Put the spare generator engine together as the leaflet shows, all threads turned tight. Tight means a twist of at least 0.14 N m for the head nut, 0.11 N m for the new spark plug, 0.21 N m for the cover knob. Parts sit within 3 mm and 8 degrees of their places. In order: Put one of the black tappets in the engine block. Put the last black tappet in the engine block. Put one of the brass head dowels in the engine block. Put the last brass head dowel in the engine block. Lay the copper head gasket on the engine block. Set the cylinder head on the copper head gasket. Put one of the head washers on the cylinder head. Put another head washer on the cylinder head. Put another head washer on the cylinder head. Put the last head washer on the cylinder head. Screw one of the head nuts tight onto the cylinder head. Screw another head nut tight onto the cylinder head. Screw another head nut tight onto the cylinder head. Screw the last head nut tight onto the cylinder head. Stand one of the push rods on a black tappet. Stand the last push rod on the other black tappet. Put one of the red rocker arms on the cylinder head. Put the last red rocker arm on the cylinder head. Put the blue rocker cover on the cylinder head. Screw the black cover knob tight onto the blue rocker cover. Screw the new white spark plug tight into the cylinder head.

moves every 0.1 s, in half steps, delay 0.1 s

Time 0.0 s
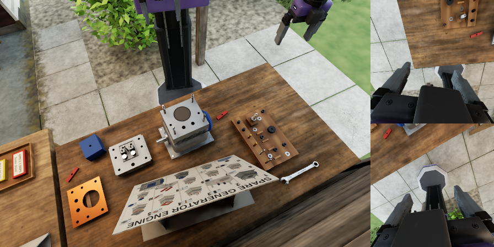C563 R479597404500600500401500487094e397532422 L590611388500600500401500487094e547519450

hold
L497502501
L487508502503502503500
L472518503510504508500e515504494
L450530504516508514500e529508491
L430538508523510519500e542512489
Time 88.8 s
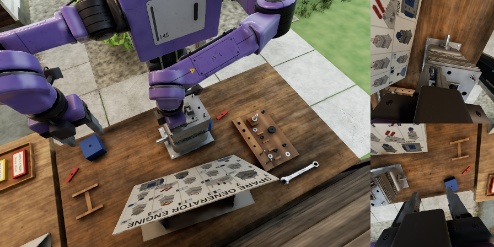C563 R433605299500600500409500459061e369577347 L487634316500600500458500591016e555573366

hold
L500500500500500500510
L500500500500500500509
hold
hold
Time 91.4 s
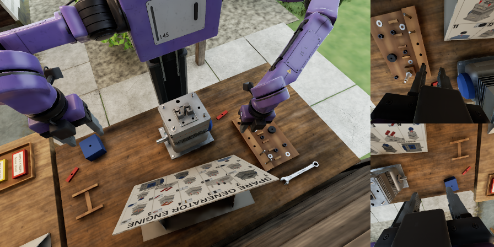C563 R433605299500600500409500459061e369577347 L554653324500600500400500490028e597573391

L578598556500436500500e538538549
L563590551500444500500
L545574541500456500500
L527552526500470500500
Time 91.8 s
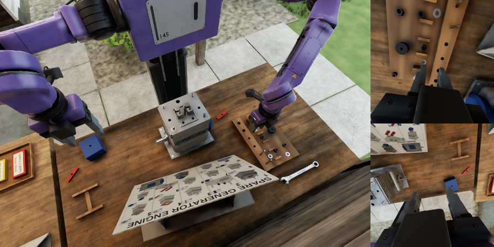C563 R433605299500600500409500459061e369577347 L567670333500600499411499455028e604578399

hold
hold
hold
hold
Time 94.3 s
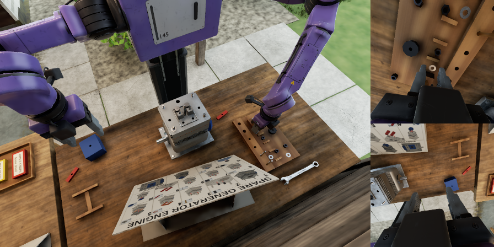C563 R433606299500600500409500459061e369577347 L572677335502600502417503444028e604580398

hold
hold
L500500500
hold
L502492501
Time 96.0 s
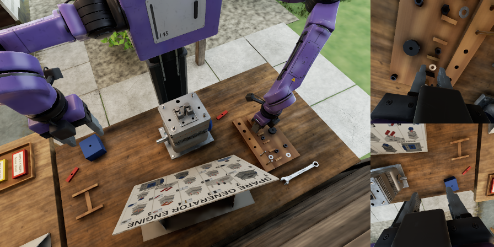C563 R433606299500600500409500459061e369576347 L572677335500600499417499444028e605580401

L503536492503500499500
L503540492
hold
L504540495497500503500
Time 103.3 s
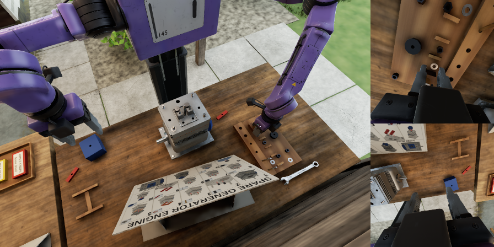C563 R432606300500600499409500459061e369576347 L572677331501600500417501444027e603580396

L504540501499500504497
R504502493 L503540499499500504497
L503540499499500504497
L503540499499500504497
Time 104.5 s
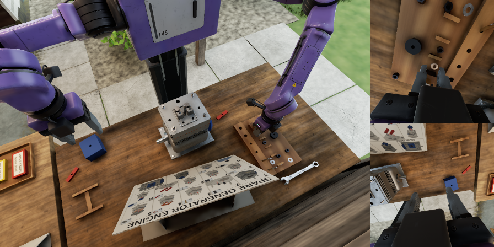C563 R432606300500600499409500459061e369577347 L572677331501600501417502444026e602580396

hold
hold
hold
L503540499
hold
hold
hold
hold
hold
hold
hold
hold
hold
hold
hold
L503540499497500503497
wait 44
L503540499497500503503
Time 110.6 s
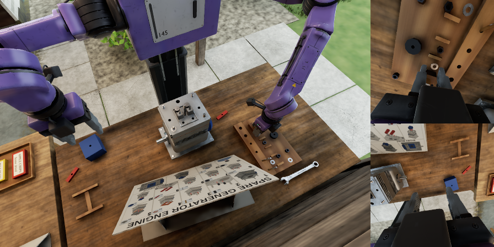C563 R432605300500600499409500459061e369577347 L572677331501600501417502444026e602580396

hold
hold
L504506495500500500500
hold
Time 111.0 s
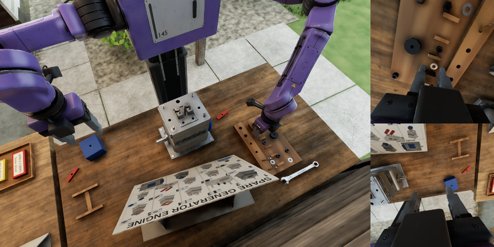C563 R432606300500600500409500459061e369577347 L572677331501600501417502444029e602580395

L504506495499500502500
hold
hold
hold
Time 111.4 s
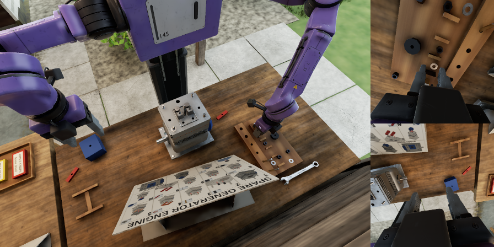C563 R433606299500600500409500459061e369577347 L573677330501600502417502444029e602579395

L499498502
L500492500500502500500
L501490498499510502500
L500492494497520501500
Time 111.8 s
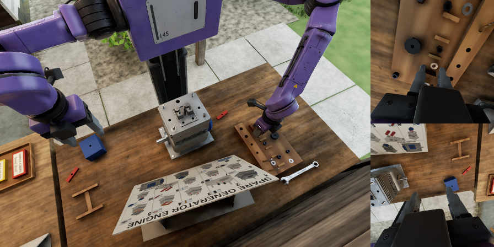C563 R433606299500600500409500459061e369577347 L573677330501600501417502444029e602579395

L501498492497526503500
L501502492497526501500e503514503
L500502494497518501500
hold
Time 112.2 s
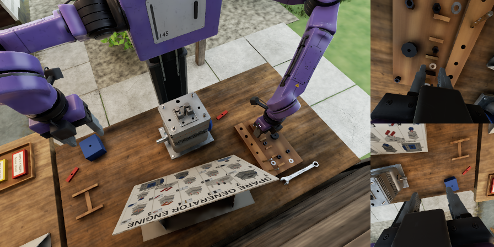C563 R433606299500600500409500459061e369576347 L573676329500600500410500456029e602579396

hold
L500500500500502500500
hold
hold
hold
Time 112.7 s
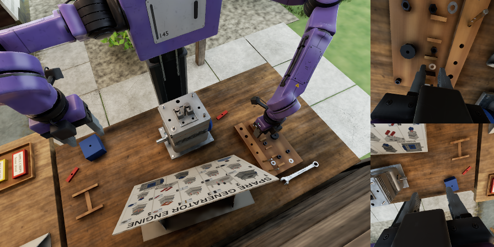C563 R433606299500600500409500459061e369576347 L573676329500600499409499459029e603581396

L498514499
L498526499
L498536499
L501534498
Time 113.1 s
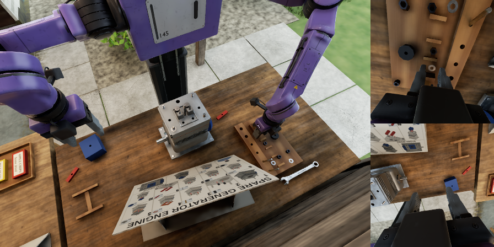C563 R433606299500600500409500459061e369576347 L572679329500600499409500459029e602581396

L503524499
L500514500
L500506500
hold
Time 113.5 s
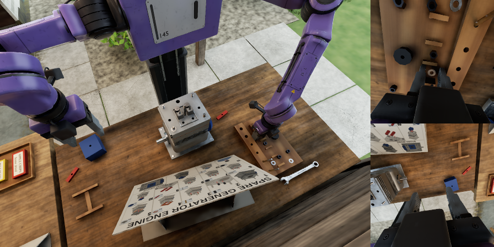C563 R433606299500600500409500459061e369576347 L573682328500600499409500459029e601583394

hold
L500504500500500500497
hold
L500504500500500500497
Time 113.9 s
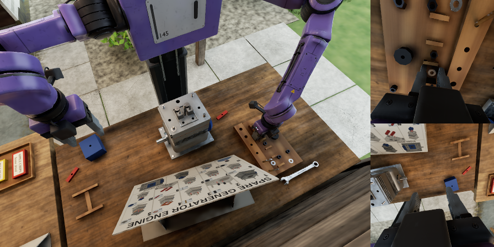C563 R433606299500600500409500459061e369576347 L572682328500600499409500459026e601583394

hold
L500504500500500500497
hold
L500504500500500500497
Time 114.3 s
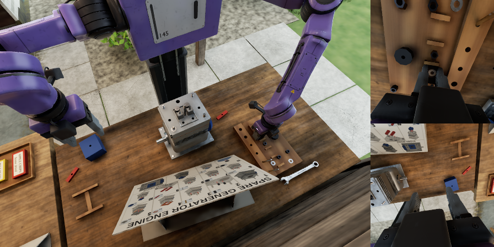C563 R433606299500600500409500459061e369576347 L573682328500600500409500459020e601583394

hold
L500504500499500502497
hold
L499504502500500500497
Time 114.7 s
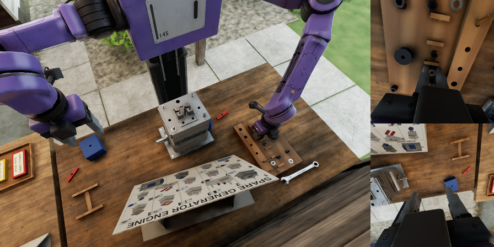C563 R433606299500600500409500459061e369576347 L572682328500600499409500459016e601583394

L499504502500500500497
L500504500500500500497
L500504500500500500497
hold
L500504500500500500497
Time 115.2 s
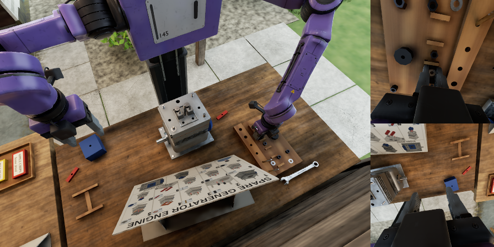C563 R433606299500600500409500459061e369576347 L572682328500600500409500459016e601583394

hold
L502494501
L502480501
L502460501e510484514
L500440500
L493422502
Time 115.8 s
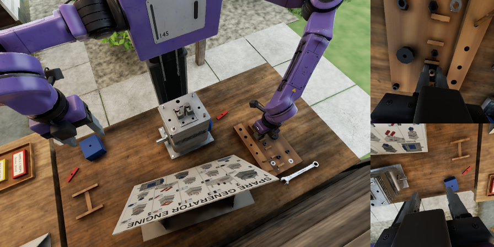C563 R433606299500600500409500459061e369576347 L573680328500600500409500459016e602582395

L488406504
L470394509e506442519
L451390515e501442515
L430394520e495442509
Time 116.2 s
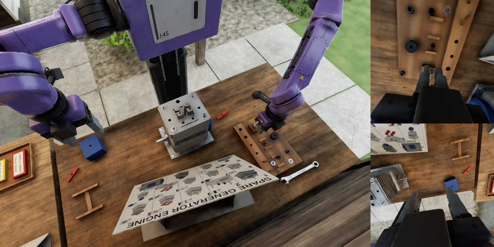C563 R433606299500600500409500459061e369576347 L571665329500600499409500459016e603574398

L416400524e487442500
L404412528e480444491
L395420529e474446485
L390428532
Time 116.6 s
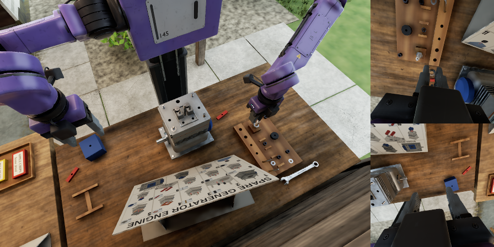C563 R433606299500600500409500459061e369576347 L558648333500600499409500459016e602564399

L385434533
L383440532
L381444533e450452468
L381448533e445456469
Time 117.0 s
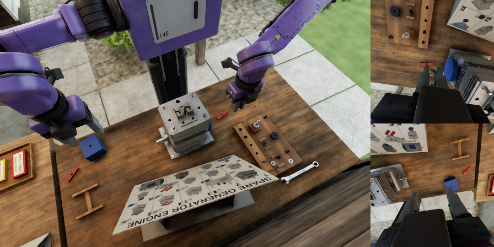C563 R433606299500600500409500459061e369576347 L539636338500600499409500459016e595555395

L378450534e440458467
L381456533e433458467
L383462534e429462467
L397474528e434472469
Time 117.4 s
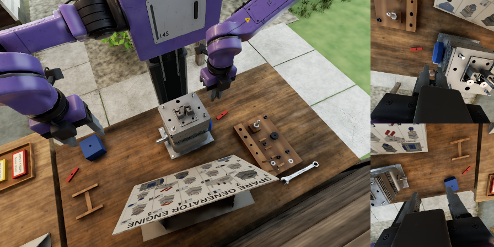C563 R433606299500600500409500459061e369576347 L519627344500600499409500459016e585547389

L420488523
L449498514
L474504508
hold
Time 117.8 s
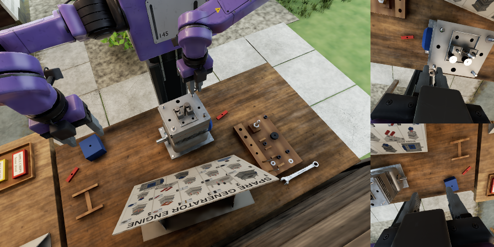C563 R433606299500600500409500459061e369576347 L503624348501600500409500459016e575543385

L500500500499500502500
hold
hold
L500510500
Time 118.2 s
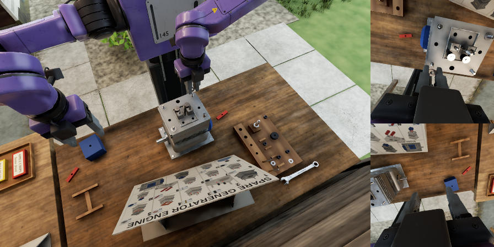C563 R433606299500600500409500459061e369576347 L502625349500600499409500459016e574543384

L501518498
L501526498
L501526496
L501524496
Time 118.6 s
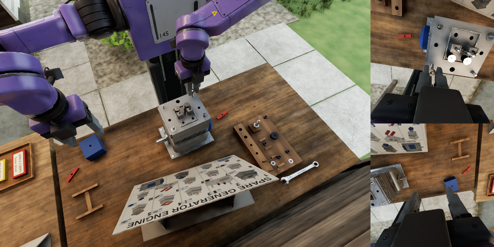C563 R433606299500600500409500459061e369576347 L502627348500600499409499459016e574544384

L501520498
L500512500
L500508500
Le503506497
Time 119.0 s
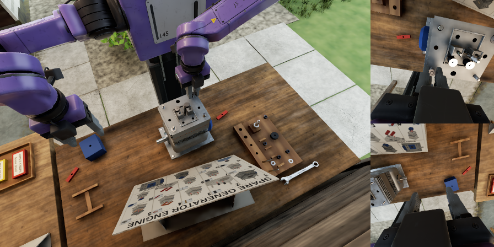C563 R433606299500600500409500459061e369576347 L503631348500600499409499459016e573545382

hold
hold
hold
L502512501
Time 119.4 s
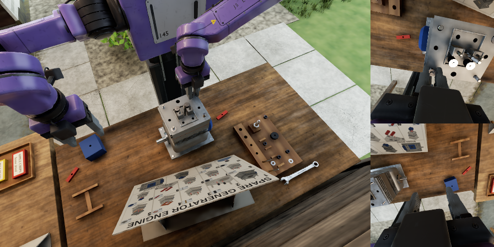C563 R433606299500600500409500459061e369576347 L502631348500600499409499459016e573546382

L500522500
L500522500
L500514500
hold
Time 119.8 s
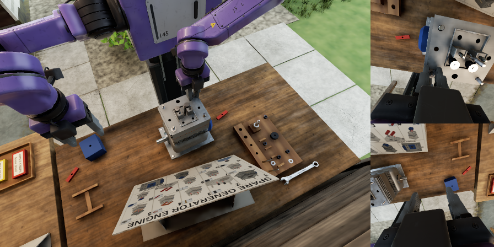C563 R433606299500600500409500459061e369576347 L503634348500600499409499459016e573547381

hold
L502500501500500500509
hold
hold
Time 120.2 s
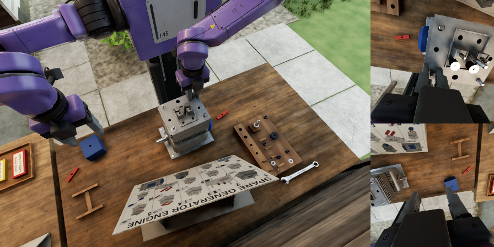C563 R433606299500600500409500459061e369576347 L503634348500600500409499459025e573547381

L500500500
L500496500
L500476500
L502452501e507482517
L517438506e520478528
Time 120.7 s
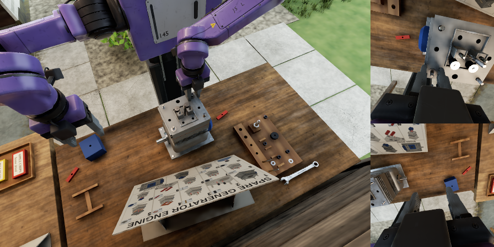C563 R433606299500600500409500459061e369576347 L503632348500600500409499459025e573546381

L537436510e537478540
L566438518e558480558
L590440522e572484573
L607442528e582490587
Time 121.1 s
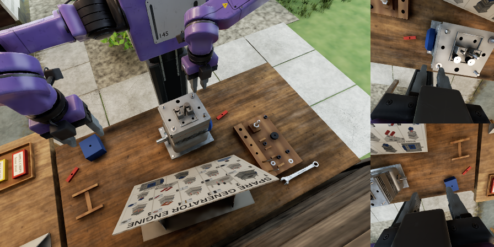C563 R433606299500600500409500459061e369576347 L509622350499600499409499459025e579543388

L615444529501500498535e582498594
L618448532e578506599
L621454531e573514601
L621460531e566520603
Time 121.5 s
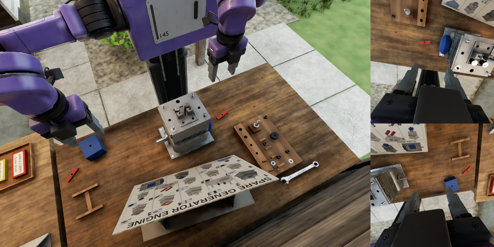C563 R433606299500600500409500459061e369577347 L528612354499600499409499459060e593542403

L622464531e560528603
L624468532e554536603
L626472533e546542600
L626480533e539548596
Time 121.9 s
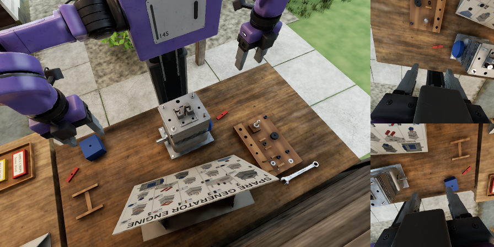C563 R433606299500600500409500459061e369577347 L549606359499600499409499459060e604546421

L626486533e533552589
L622494531
L615500529
L593510524
